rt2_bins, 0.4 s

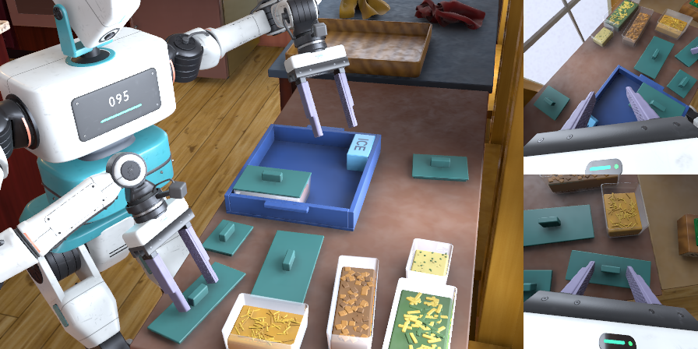R 467 -101 31, 46 10 -88, 22 -98 0, 75. L 427 345 172, 52 -20 -83, -35 -94 1, 73. Base. Camera 1224 -616 839, -62 58 -53, 71 71 -6

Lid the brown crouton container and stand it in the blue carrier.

0 128 128 128 128 128 128 185 128 128 128 128 128 128 109 128 128 128
